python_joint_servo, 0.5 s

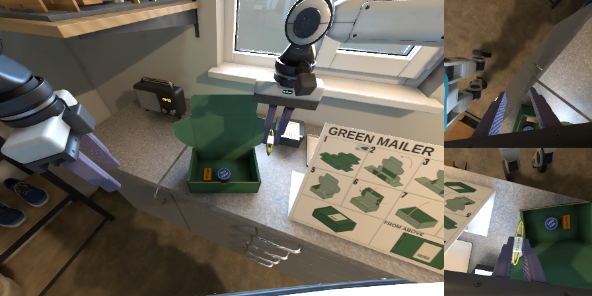R joints 119 38 -108 101 111 -86 80, 449 -168 204, 1 -1 -100, 35 94 0, 18. L joints 111 60 -89 125 108 -94 -3, 357 219 215, 5 -7 -100, 94 34 3, 50. Torso joints 403. Base. Head -5 47. Camera 149 -6 502, 68 -6 -73, -8 -100 0
right.servo_j([2.072, 0.655, -1.886, 1.769, 1.946, -1.502, 1.393])
right.gripper.move(0.018)
left.servo_j([1.932, 1.051, -1.559, 2.187, 1.887, -1.646, -0.059])
left.gripper.move(0.050)
torso.move(0.403)
base.move(0.000, 0.000, 0.000)
head.move(-0.082, 0.820)

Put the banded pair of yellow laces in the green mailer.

right.servo_j([1.842, 0.458, -1.953, 1.692, 1.787, -1.291, 1.231])
right.gripper.move(0.009)
left.servo_j([1.932, 1.052, -1.559, 2.188, 1.887, -1.645, -0.059])
